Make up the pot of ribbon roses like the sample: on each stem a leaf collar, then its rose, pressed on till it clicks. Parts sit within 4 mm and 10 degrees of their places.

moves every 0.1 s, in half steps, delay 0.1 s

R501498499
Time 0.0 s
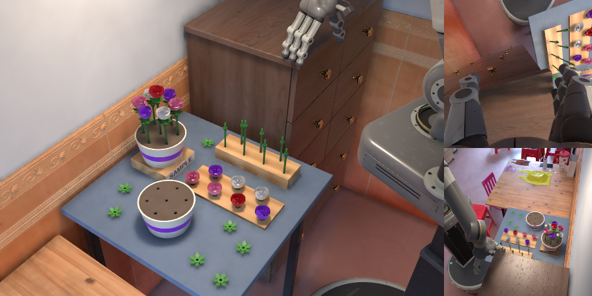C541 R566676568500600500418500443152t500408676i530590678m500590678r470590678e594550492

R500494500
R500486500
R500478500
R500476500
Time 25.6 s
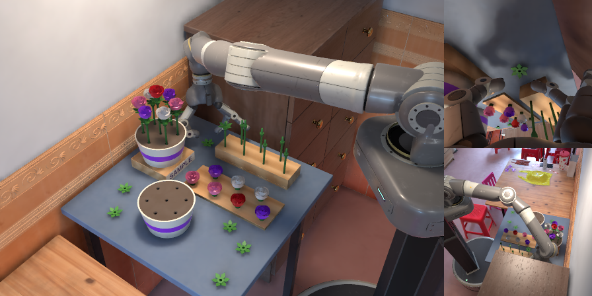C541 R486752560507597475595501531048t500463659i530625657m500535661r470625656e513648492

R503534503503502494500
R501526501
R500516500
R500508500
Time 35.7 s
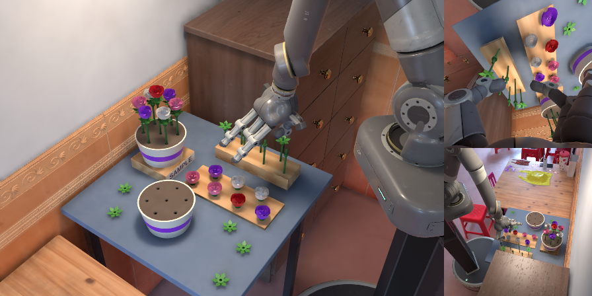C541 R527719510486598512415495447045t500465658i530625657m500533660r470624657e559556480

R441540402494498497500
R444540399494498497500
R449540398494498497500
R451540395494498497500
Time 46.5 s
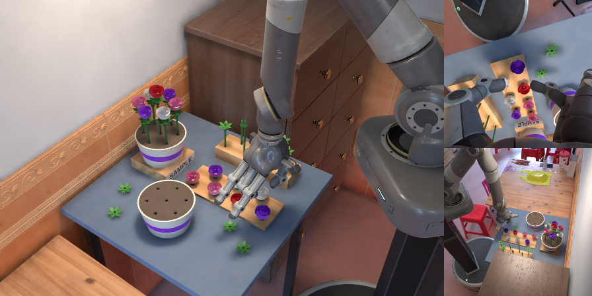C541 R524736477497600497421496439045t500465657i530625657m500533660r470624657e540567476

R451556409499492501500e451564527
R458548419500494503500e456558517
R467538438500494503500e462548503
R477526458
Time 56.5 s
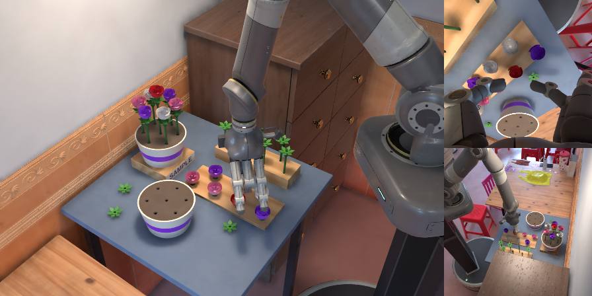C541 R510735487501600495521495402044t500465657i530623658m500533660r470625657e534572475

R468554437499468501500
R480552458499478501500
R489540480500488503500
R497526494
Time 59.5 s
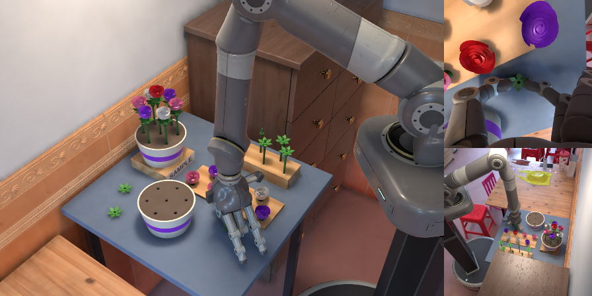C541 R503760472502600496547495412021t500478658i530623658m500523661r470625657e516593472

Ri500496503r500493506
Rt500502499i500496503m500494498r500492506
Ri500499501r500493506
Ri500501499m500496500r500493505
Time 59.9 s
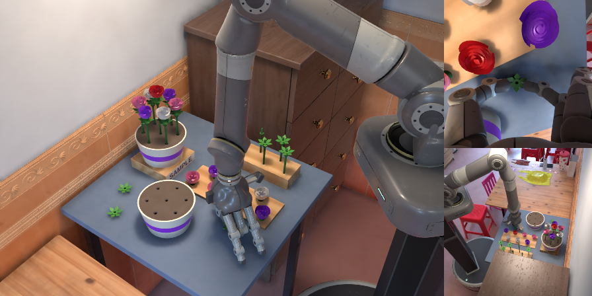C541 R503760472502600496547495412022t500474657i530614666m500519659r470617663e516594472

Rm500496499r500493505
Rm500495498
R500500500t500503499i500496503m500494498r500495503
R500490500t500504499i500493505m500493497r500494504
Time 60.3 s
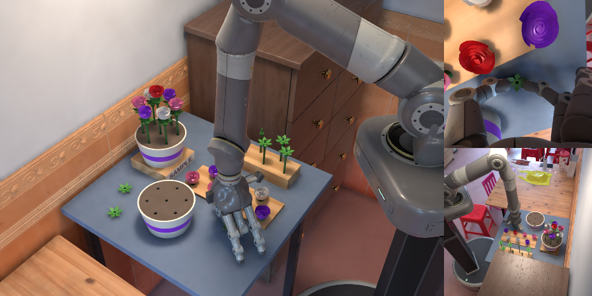C541 R503760472502600496547495412021t500475657i530616664m500520660r470610668e516593472

R501476501i500492505m500492497r500493504
R503450506500502500500t500505498i500494504r500492504
R505428514500506500500t500506498i500494504m500492497r500493503
R513412534499518499500i500493504r500493503
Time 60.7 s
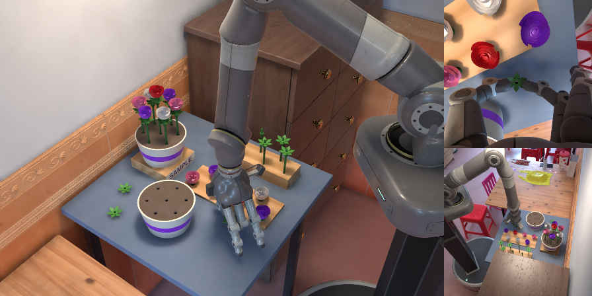C541 R504752473502600496546495411021t500475658i530607670m500519660r470601673e519588471

R521408557499528499500i500495502
R528420580500540500500
R535438596500548500500i500496502m500491496r500498501
R539450606499552499500i500494503
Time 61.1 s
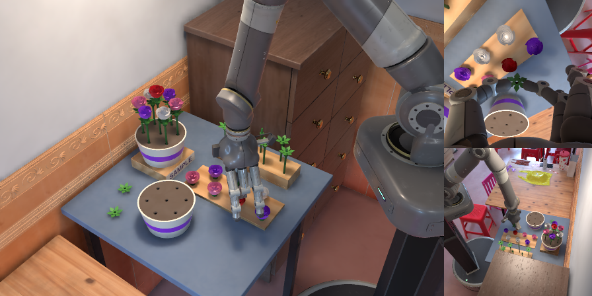C541 R509734487500600495522495403020t500475658i530601673m500519660r470596675e533572474

R540456610499554499500
R540458610500554500500e537482523
R540458608501554499500e531486515
R539458606501554499500e528490518
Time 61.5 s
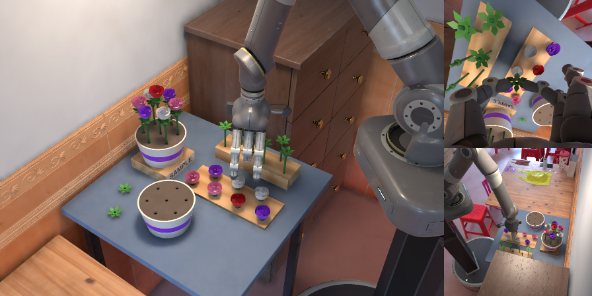C541 R517724511498600495481494402020t500475658i530596676m500519660r470595676e545566482

R539460606500552500500e523494519
R533466592500544500500e516498518
R527472573501536499500e511502512
R518480552501526499500
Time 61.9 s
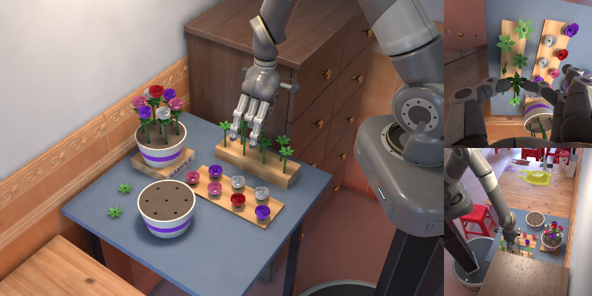C541 R525715533497600495446494416020t500475658i530595676m500519660r470595676e551564486

R509488530501514499500
R505496514501506499500
hold
hold
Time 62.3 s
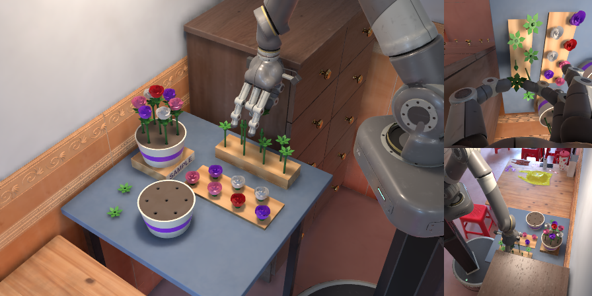C541 R527713539497600496438495422020t500475658i530595676m500519660r470595676e552564488

hold
hold
R500510500
R499522499
R499538499
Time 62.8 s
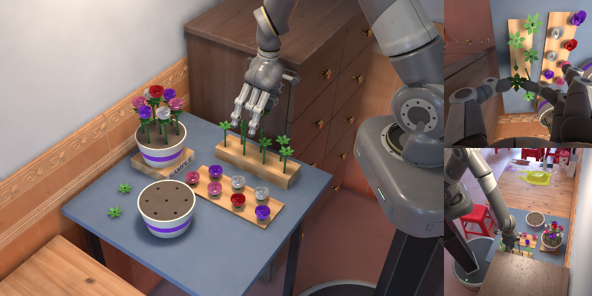C541 R527714539497600496438495422020t500475658i530595676m500519660r470595676e551565488

R500550497
R501546499
R500534500
R500524500
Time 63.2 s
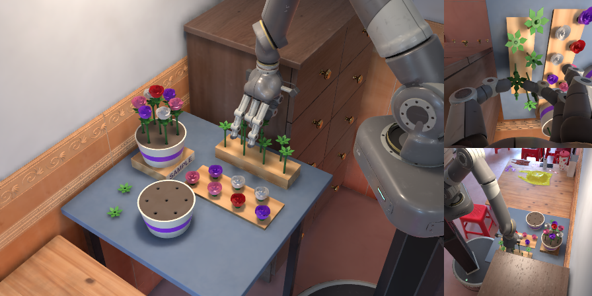C541 R527724538497600496438495422020t500475658i530595676m500519660r470595676e548570493

R499516499
R499508499
hold
hold
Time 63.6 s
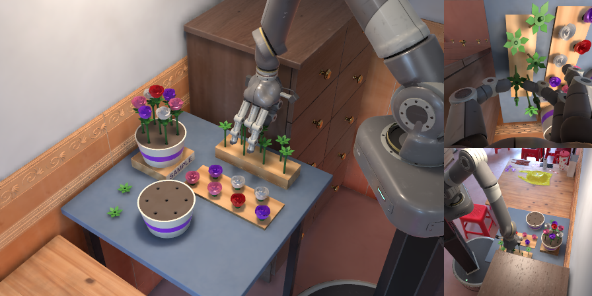C541 R527728538497600496438495422020t500475658i530595676m500519660r470595676e547572496

R500504500
R500510500
R500512500
R501512501
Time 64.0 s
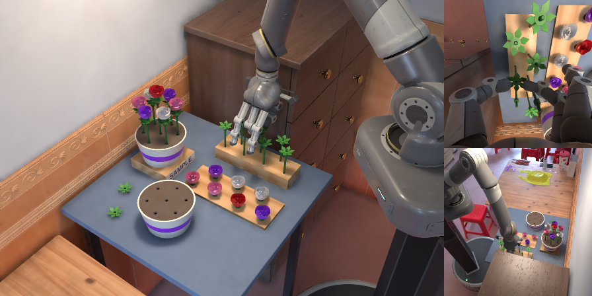C541 R527729538497600496438495422020t500475658i530595676m500519660r470595676e547573496

Rt500503498i500507496m500496497r500507497
R500502500t500497499i500517491m500504499r500520489
Rt500493500i500522486m500510500r500523486
Rt500492500i500520486m500512500r500519487
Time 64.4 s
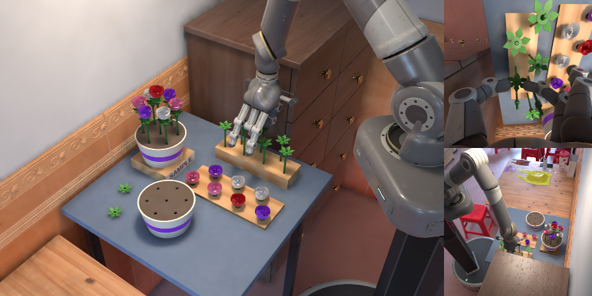C541 R527730539497600496438495422023t500474658i530607670m500520659r470608669e547574497

Ri500513490m500508500r500513490
Rt500497500i500508493m500503500
Rt500499500
R500498500t500498500m500502500
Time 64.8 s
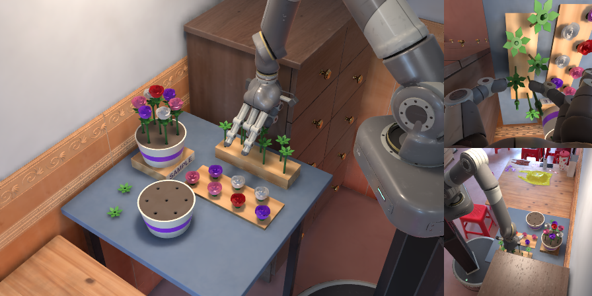C541 R527730538497600496438495422039t500468658i530623658m500530660r470625657e547574497

R500488500t500497500i500501499m500503500
R500474497
R497450497
R487430495
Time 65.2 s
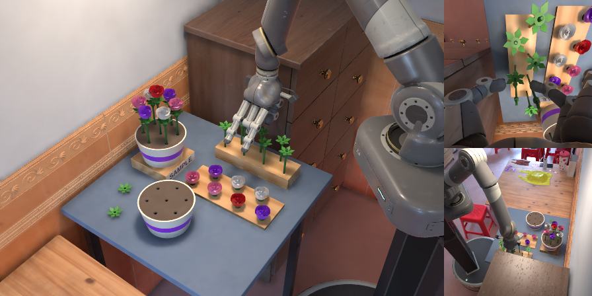C541 R527726538497600496438495422044t500465657i530625657m500533660r470625657e547572496

R457432477e495466442
R424448459499502499500e475480438
R397478448499504499500e459502448
R390504446e448518458
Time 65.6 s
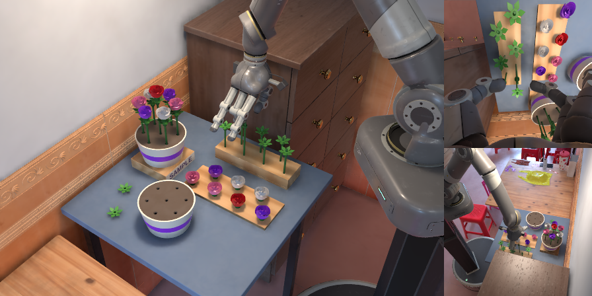C541 R515713532496600496437495422045t500465657i530625657m500533660r470625657e547565484

R392516445500502500500e443526463
R390514444e446528463
R390514444500502500500e449532463
R390514444e450536461
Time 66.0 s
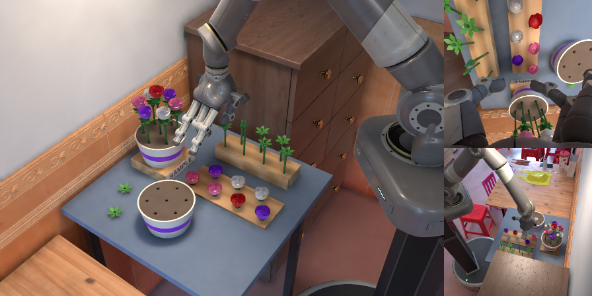C541 R490716520497600496436495423045t500465657i530625657m500533660r470625657e535570475

R390514444500502503500e452538463
R392514445500504503500
R390514444
R390514444499502501500
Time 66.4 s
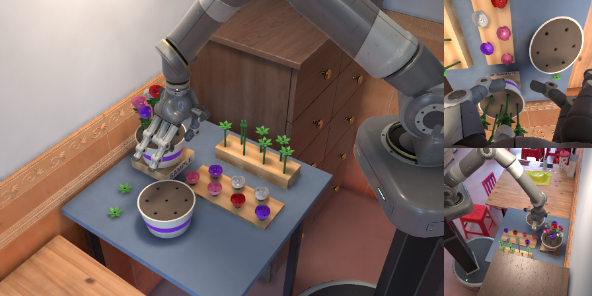C541 R466719507497600496434495425045t500465657i530625657m500533660r470625657e524579466

R392514445
R392518445501502501500
R394530448501502501500e456576470
R401546450500502503500e454590477
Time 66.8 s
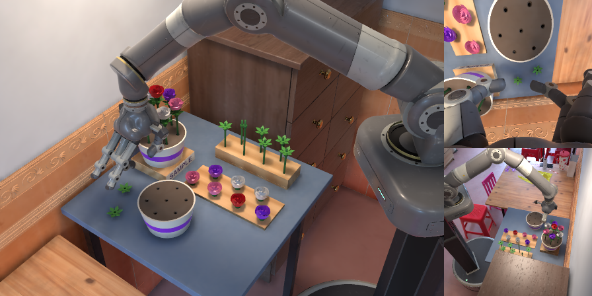C541 R441723494498600496433496426045t500465657i530625657m500533660r470625657e514593459

R417570457500502503500
R436590469500502503500
R461592482
R480582494
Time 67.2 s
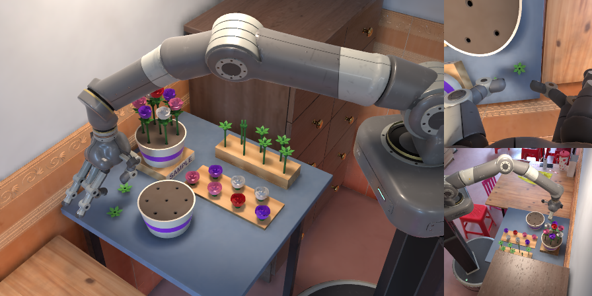C541 R424739485498600496431496427045t500465657i530625657m500533660r470625657e504615456

R493558501
R500534503
R500514503
hold
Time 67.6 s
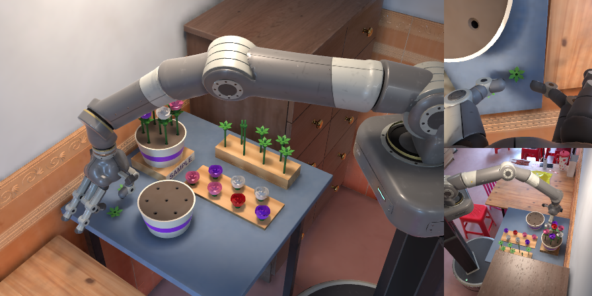C541 R423750484497600496431495427045t500465657i530625657m500533660r470625657e502627457

hold
hold
R500510500
R500520500
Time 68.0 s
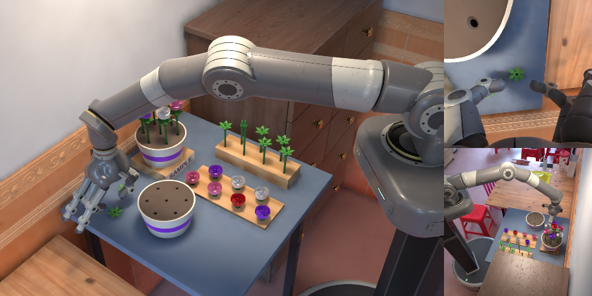C541 R423751485496600496432495427045t500465657i530625657m500533660r470625657e502628457

R499534501
R499540501
R500536500
R500522500
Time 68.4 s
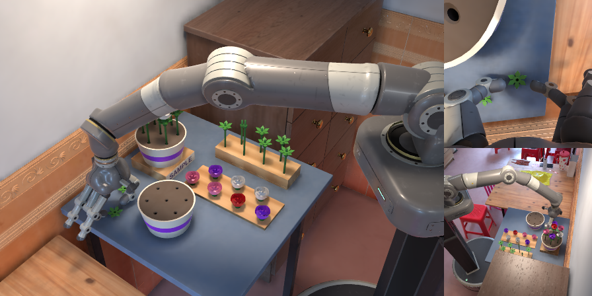C541 R423758485497600496431495427045t500465657i530625657m500533660r470625657e502634458

R500510500
hold
hold
Rt500502500m500496500
Rt500510500m500488500
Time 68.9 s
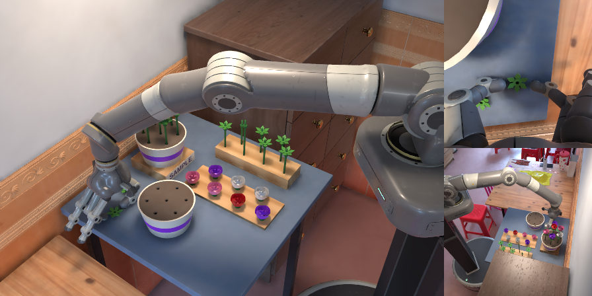C541 R422761485496600496431495427045t500465657i530625657m500533660r470625657e502637459

Rt500511500
Rt500512500m500488500
Rt500509500m500495500
Rt500497500m500499500
